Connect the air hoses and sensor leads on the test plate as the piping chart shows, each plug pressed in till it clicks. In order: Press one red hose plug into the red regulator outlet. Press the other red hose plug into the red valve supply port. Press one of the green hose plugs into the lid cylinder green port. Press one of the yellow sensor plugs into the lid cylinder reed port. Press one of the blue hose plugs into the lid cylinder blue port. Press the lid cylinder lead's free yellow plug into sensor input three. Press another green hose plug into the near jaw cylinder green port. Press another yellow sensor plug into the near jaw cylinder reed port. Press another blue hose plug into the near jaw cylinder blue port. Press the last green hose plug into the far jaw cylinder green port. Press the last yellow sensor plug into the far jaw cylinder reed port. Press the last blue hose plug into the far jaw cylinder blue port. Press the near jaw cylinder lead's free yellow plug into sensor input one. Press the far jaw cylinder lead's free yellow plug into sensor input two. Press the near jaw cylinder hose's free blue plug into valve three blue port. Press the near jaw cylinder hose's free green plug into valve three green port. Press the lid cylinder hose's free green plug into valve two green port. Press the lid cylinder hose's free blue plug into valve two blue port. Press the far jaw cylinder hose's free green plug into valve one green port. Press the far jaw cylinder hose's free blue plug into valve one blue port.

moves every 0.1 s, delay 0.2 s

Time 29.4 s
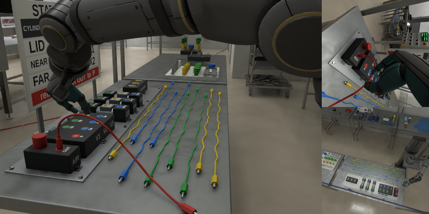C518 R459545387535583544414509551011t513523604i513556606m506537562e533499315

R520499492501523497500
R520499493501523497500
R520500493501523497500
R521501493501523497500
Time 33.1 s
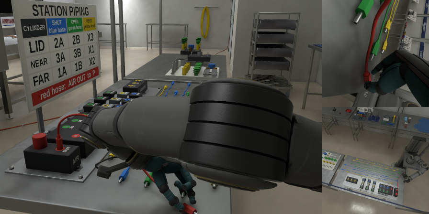C518 R512584366547571448570505571011t513523604i513556606m506537562e516524310

hold
Rt500502500i501497500
Rt500504500i501495500
hold
Rt500504500i501494500
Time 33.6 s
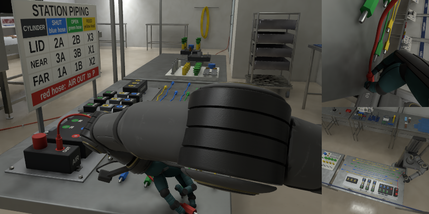C518 R512587366548572449570504571010t513523604i512555605m506537562e516525310

Rt500503501i501493500
R500504498t500503500i501492499
Rt500501500i501495499
Rt500509497i502487496m500500499
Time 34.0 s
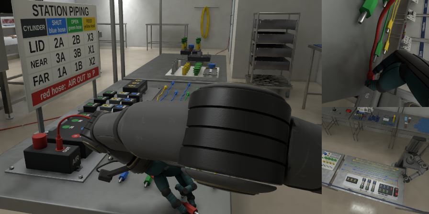C518 R512586366548572449570504571005t513527605i513553607m506537562e516525310

Rt502517493i504479491m500500497
Rt502522491i505474488
Rt502519492m500500497
Rt502519492i505474488m500500497
R499502498
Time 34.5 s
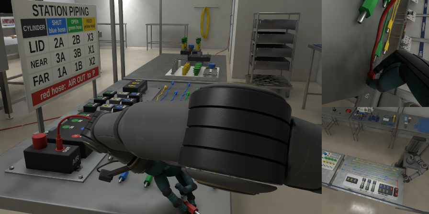C518 R513586366548572449570504571001t513530603i513552606m506537560e516525310

R498492498m500500497
R498479500499499503500
R501465503500496506500t501516494i504478491m500500497
R505460506500493511500t500510497i503485495e519469490
